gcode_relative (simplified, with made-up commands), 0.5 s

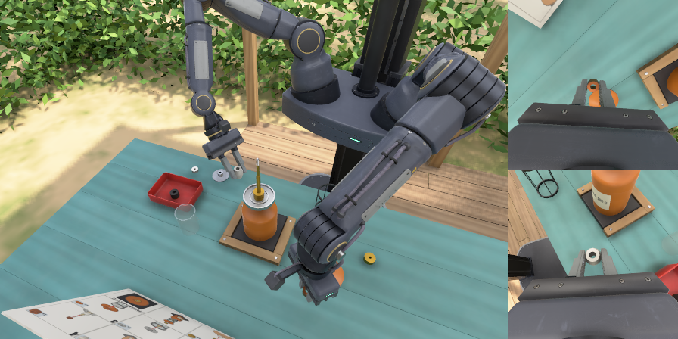R 441 -189 66, 15 62 -77, 97 -24 0, 28. L 631 153 63, 0 0 -100, -52 -86 0, 22. Base. Camera 894 230 710, -55 -43 -72, -59 81 -4

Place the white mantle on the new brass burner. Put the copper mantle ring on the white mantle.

T1 G91 G1 X23.3 Y38.1 Z93.2 A0.2 B-0.4 C-1.7 S25.5
T2 G91 G1 X-68.7 Y20.9 Z90.1 A0.1 B-0.3 C17.0 S19.4
